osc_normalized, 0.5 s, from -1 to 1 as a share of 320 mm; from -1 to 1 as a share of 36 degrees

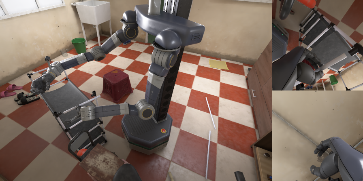R 698 -36 884, -14 99 -5, 99 14 -1, 34, tips 15 22 124, 23 71 125, 6 71 125, -10 40 66, -21 39 60. L 555 17 725, 23 -97 -7, 5 -6 100, 7, tips 15 -34 124, 24 -55 125, 6 -57 125, -10 -43 56, -22 -42 51. Base. Camera 467 693 1392, -32 -67 -67, -90 43 1

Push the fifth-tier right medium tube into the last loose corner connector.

[0.001, -0.001, -0.152, 0.000, 0.000, 0.000, 0.28, 0.000, 0.000, 0.000, 0.000, 0.000, 0.000, 0.000, 0.000, 0.000, 0.000, 0.000, 0.000, 0.000, 0.000, 0.000, 0.000, 0.000, 0.000, 0.000, 0.000, 0.000, 1.00, 0.000, 0.000, 0.000, 0.000, 0.000, 0.000, 0.000, 0.000, 0.000, 0.000, 0.000, 0.000, 0.000, 0.000, 0.000, 0.000, 0.000, 0.000]
